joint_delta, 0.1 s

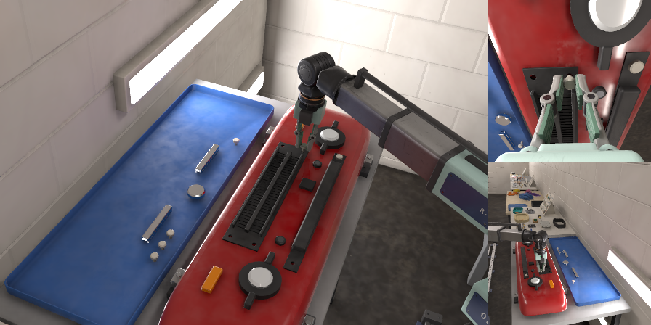R joints 78 94 124 129 0 -94 -120, 193 -695 100, 0 0 -100, -67 75 0, 17. Torso joints 651. Base. Camera 917 268 1006, -38 -67 -64, -89 45 6

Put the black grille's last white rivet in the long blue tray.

R500513501501500487500483
